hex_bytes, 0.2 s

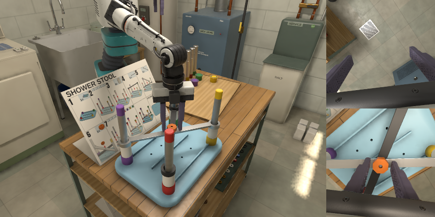R 29 468 591, 0 100 0, 99 0 12, 46. L -36 278 1769, 0 100 0, -37 0 93, 128. Base. Camera 618, 0 55 83, 100 0 0

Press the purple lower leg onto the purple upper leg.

81A82071F80080080087F800800800800800800000800800800
